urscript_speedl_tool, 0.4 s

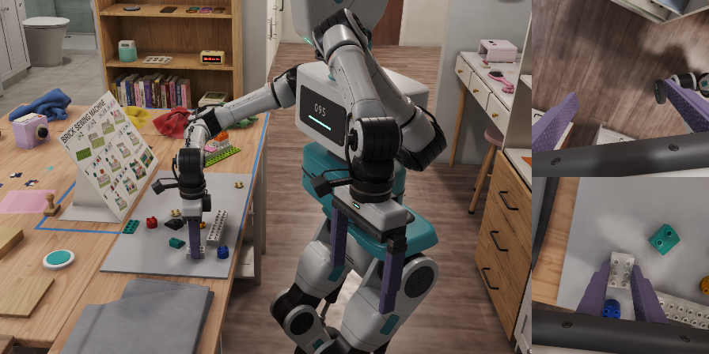R -180 833 1214, 0 100 0, -7 0 100, 30. L 163 574 748, 0 100 0, -45 0 89, 128. Base. Camera 861, 0 45 89, 100 -1 0

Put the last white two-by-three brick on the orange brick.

speedl(in_tool([-0.004, 0.045, -0.072, 0.00, 0.00, -0.02]), a=5) # right
rq_move(255) # right
speedl(in_tool([0.000, 0.000, 0.000, 0.00, 0.00, 0.00]), a=5) # left
rq_move(0) # left
set_base([0.000, 0.000, 0.000])
